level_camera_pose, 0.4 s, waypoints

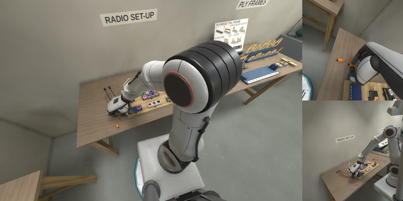R -227 667 338, 1 100 -3, -100 0 -4, 0, tips 24 51 154, 26 81 156, 9 64 89, -14 60 80, -31 59 72. Base. Camera 714, 0 81 59, 100 0 0
R443667334501600497400500496000t500500500i500500500m500500500r500500500l500500500 B500500500

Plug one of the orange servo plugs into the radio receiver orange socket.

R447659343502600493400501490000t501507497i501494496l501500500
